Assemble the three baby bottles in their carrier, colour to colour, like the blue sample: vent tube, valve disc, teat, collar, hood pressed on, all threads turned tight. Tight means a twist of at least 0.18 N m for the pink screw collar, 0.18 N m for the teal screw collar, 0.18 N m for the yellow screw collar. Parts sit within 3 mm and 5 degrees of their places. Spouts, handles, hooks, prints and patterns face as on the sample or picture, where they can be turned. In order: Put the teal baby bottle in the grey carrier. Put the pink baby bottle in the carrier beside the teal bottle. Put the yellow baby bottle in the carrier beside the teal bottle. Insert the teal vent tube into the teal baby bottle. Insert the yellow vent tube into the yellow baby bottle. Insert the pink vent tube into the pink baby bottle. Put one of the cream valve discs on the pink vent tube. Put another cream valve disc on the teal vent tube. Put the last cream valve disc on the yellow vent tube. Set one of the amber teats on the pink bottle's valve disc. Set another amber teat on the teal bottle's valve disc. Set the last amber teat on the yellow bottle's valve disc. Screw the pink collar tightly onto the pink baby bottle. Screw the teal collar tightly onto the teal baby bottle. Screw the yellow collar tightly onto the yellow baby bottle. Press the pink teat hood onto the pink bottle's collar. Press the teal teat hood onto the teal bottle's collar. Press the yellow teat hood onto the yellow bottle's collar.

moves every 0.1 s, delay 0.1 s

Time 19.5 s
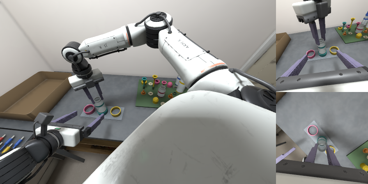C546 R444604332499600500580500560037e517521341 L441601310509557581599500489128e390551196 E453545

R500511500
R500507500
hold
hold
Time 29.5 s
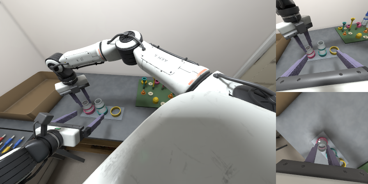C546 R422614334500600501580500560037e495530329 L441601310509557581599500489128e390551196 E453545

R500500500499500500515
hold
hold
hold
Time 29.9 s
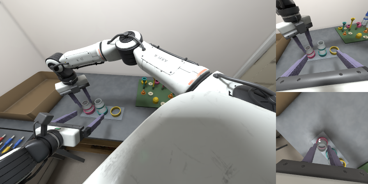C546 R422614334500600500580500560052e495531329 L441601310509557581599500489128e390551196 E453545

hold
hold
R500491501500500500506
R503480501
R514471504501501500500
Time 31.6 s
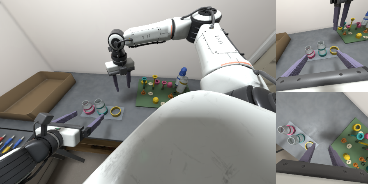C546 R481596352497600505590501544058e555518346 L441602310509557581599500489128e390551196 E453545

R553498514501505499500
R553498515501505500500
R552497515501505500500
R552497514501505499500
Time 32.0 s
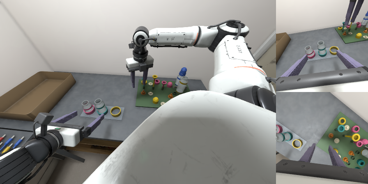C546 R507595359496600507593501536058e583529339 L441602310509557581599500489128e390551196 E453545

R553497514501505499500
R553497515501505499500
R553497515501505499500
R553497516501505499500e524529475
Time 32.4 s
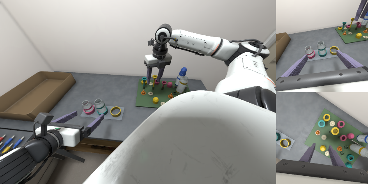C546 R530594365497600508596501529058e599541328 L441602310509557581599500489128e390551196 E453545

R553497516501505500500e521527475
R552498515501505500500e517524476 L500500500
R554498514501505499500e516513477
R553496515502505499500e515501479
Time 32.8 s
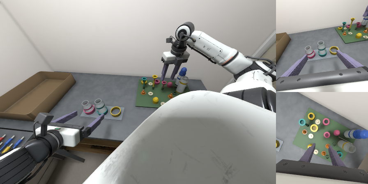C546 R553593372496599510598502522058e607551317 L441602310509557581599500489128e390551196 E453545

R553497515502505499500e516494478
R552498516502505499500e513489482
R549500514501504499500e511489484
R537502511501503499500e507493489
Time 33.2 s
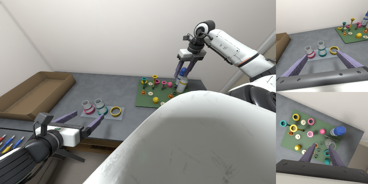C546 R576592378497599512599501515058e613548308 L441602310509557581599500489128e390551196 E453545

R524503508501503499500
R512502504
R504501501
hold
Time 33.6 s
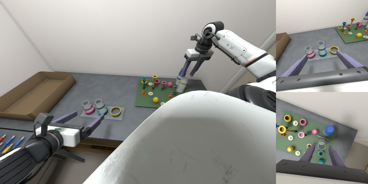C546 R583593380498599512599500513058e614547307 L441602310509557581599500489128e390552196 E453545

hold
hold
R499508500
R499515500
R500517500
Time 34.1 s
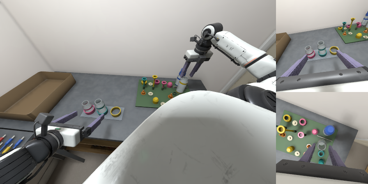C546 R582596380499599512599500513058e615547306 L441602310509557581599500489128e390552196 E453545

R500514500501500500500
R500508500
hold
hold
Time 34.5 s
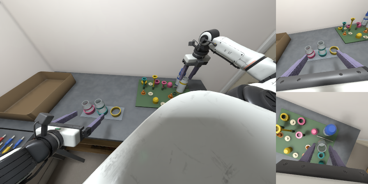C546 R582600380499599513599500513058e615547305 L441602310509557581599500489128e390552196 E453545

R500500500500500500475
hold
hold
hold
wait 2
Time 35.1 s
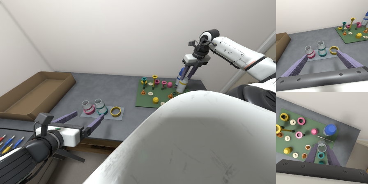C546 R582600380499599513599500513037e615547305 L441602310509557581599500489128e390552196 E453545

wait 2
R500491499500500500505
R498479499
R490468496500499500500
R480462492500498500500e497486509
